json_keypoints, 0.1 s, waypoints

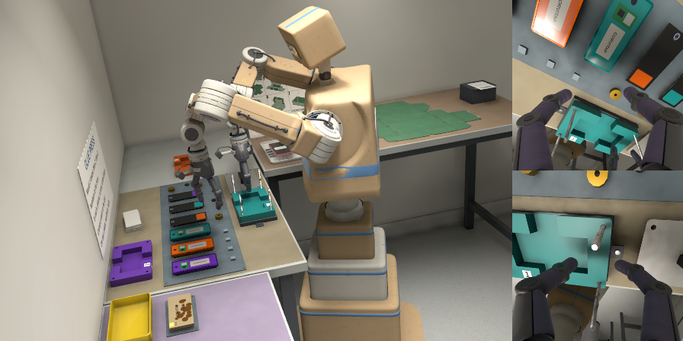R 323 -1 55, -7 11 -99, 36 -92 -12, 48, tips 0 -34 146, 0 30 146. L 395 200 96, -4 -3 -100, 80 -60 -1, 68, tips 0 43 146, 0 -42 147. Base. Camera -118 1620 810, 22 -89 -39, -97 -19 -12
{"right": {"points": [331.9, -13.6, 174.3, 311.1, 30.7, 59.5, 335.8, -32.5, 51.0], "thumb": [0.0, -34.5, 145.6], "index": [0.0, 30.5, 146.0]}, "left": {"points": [399.6, 204.0, 215.4, 430.7, 173.8, 95.1, 359.8, 226.4, 96.0], "thumb": [0.0, 42.6, 146.1], "index": [0.0, -42.3, 147.0]}, "base": [0.0, 0.0, 0.000]}

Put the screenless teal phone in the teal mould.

{"right": {"points": [332.3, -19.7, 227.1, 307.6, 33.8, 113.6, 339.6, -48.0, 102.6], "thumb": [0.0, -42.9, 145.9], "index": [0.0, 42.2, 146.7]}, "left": {"points": [438.5, 224.3, 189.0, 461.3, 186.4, 69.2, 413.0, 259.6, 68.9], "thumb": [0.0, 43.9, 146.2], "index": [0.0, -41.9, 146.9]}, "base": [-0.3, 0.0, 0.000]}
